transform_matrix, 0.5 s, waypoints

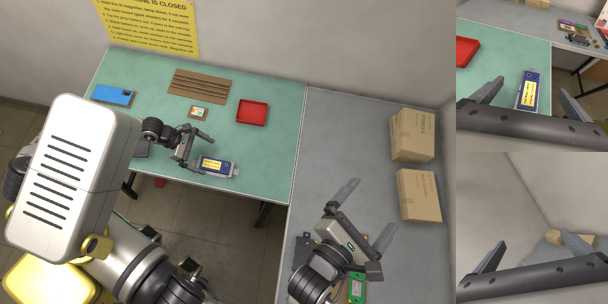R 419 -438 451, 98 -16 -7, -17 -92 -35, 110. L 421 4 93, 30 -74 -61, -93 -37 0, 110. Base. Camera 140 -277 1038, 33 22 -92, 58 -82 1
right matrix: 0.008 -0.175 0.985 0.419 -0.357 -0.920 -0.160 -0.438 0.934 -0.350 -0.070 0.451; gripper: 0.110
left matrix: 0.227 -0.927 0.298 0.421 -0.564 -0.375 -0.736 0.004 0.794 -0.001 -0.608 0.093; gripper: 0.110
base: 0.000 0.000 0.000

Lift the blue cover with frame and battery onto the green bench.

right matrix: 0.008 -0.175 0.985 0.419 -0.356 -0.920 -0.160 -0.438 0.934 -0.350 -0.070 0.451
left matrix: 0.222 -0.928 0.299 0.429 -0.555 -0.373 -0.743 -0.015 0.801 -0.001 -0.598 0.063; gripper: 0.064
